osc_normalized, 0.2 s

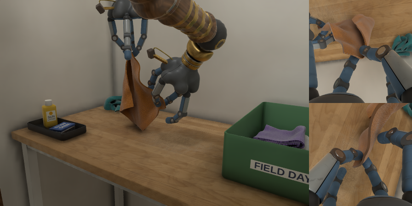R 534 -69 130, 15 62 -77, 94 -33 -8, 0, tips 0 -6 176, 59 0 179, 0 14 180, -65 0 179. L 562 66 292, 10 1 -99, -54 84 -5, 2, tips 0 10 179, 129 0 171, 2 -12 181, -116 0 177. Base. Camera -181 -481 339, 83 50 -25, 52 -86 0

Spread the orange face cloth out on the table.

[0.011, -0.097, 0.051, -0.088, -0.001, 0.023, 1.00, 0.000, 0.004, -0.007, 0.000, 0.000, 0.000, 0.000, 0.000, 0.000, 0.000, 0.000, 0.000, 0.003, -0.020, -0.026, -0.017, 0.009, 0.101, 1.00, 0.000, 0.000, 0.000, 0.000, 0.000, 0.000, 0.000, 0.000, 0.000, 0.000, 0.000, 0.000, 0.000, 0.000, 0.000]
